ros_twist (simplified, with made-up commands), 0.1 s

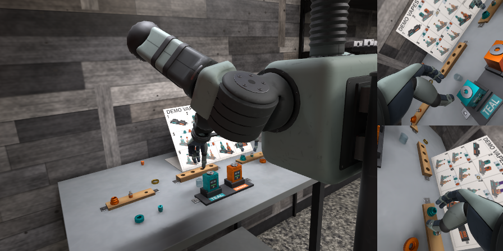R 527 -240 70, 0 0 -100, 76 65 0, 41, tips 13 13 105, 20 66 106, 5 66 106, -8 34 55. L 432 82 122, -1 0 -100, -99 14 1, 41, tips 13 -12 105, 20 -66 105, 5 -66 105, -8 -34 55. Base. Camera -240 497 451, 85 -48 -24, -50 -86 -7

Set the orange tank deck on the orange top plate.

right_twist: {linear: {x: 0.074, y: 0.002, z: -0.027}, angular: {x: -0.06, y: 0.02, z: -0.44}}
right_gripper: {position: 0.040}
right_thumb: {thumb_x: 0.000, thumb_y: 0.000, thumb_z: 0.000}
right_index: {index_x: 0.000, index_y: 0.000, index_z: 0.000}
right_middle: {middle_x: 0.000, middle_y: 0.000, middle_z: 0.000}
right_ring: {ring_x: 0.000, ring_y: 0.000, ring_z: 0.000}
left_twist: {linear: {x: 0.093, y: 0.244, z: -0.047}, angular: {x: 0.02, y: 0.00, z: -0.33}}
left_gripper: {position: 0.041}
left_thumb: {thumb_x: 0.000, thumb_y: 0.000, thumb_z: 0.000}
left_index: {index_x: 0.000, index_y: 0.000, index_z: 0.000}
left_middle: {middle_x: 0.000, middle_y: 0.000, middle_z: 0.000}
left_ring: {ring_x: 0.000, ring_y: 0.000, ring_z: 0.000}
cmd_vel: {linear: {x: 0.000, y: 0.000}, angular: {z: 0.00}}
